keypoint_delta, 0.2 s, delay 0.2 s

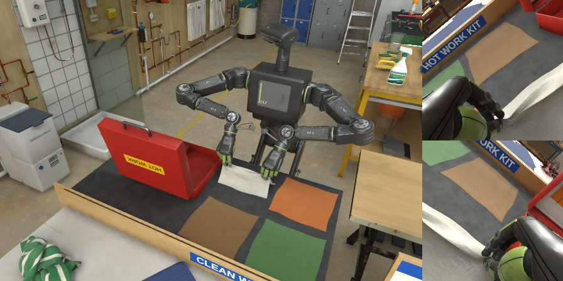R 94 910 1155, 5 100 -2, -40 0 -92, 0, tips 16 42 122, 24 54 125, 6 53 123, -10 43 56, -22 41 51. L 257 911 1062, -9 100 4, 56 2 83, 0, tips 15 -39 124, 25 -51 125, 5 -52 124, -10 -43 56, -22 -42 51. Base. Camera 996, 0 56 83, 100 -1 0

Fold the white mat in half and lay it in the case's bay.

R497467496t501515494i497488495m500495498r500500500l501499501 L500466498500500500500500500t502480492i496511495m500509495r499500500l500500500 B500500500
